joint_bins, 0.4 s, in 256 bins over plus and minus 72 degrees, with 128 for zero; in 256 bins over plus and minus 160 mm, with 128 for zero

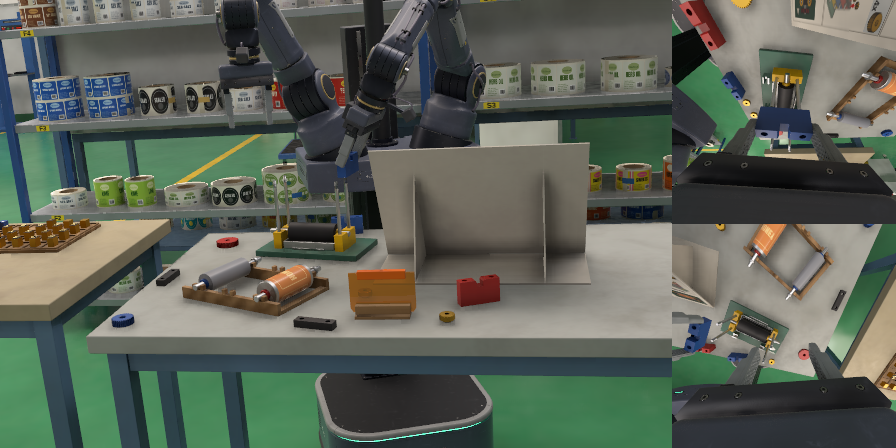R joints 29 13 19 90 -25 76 -5, 428 -375 322, 0 0 -100, 1 -100 0, 70. L joints -43 57 -14 73 25 64 81, 435 -170 223, -24 -38 -89, 85 -53 0, 75. Torso joints 595. Base. Camera 2252 -457 565, -96 13 -26, 15 98 -8

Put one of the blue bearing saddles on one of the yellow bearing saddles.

128 128 128 128 128 128 128 161 126 130 128 126 128 127 130 152 128 128 128 128
